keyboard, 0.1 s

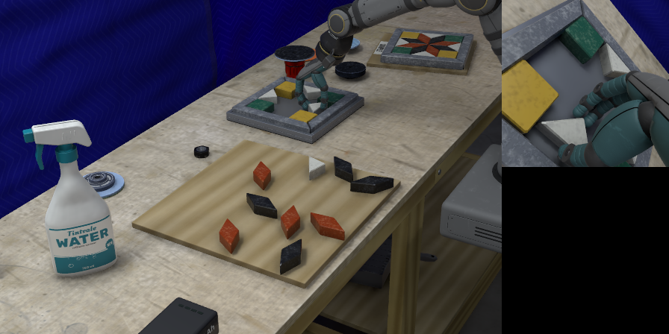R 111 769 1649, 14 98 -10, -80 17 57, 30, tips 13 18 105, 21 61 106, 5 60 106. Base. Camera 802, -2 49 87, 100 4 0

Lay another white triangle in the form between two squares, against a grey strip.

> d3 r1 s1 middle 0 0 -1
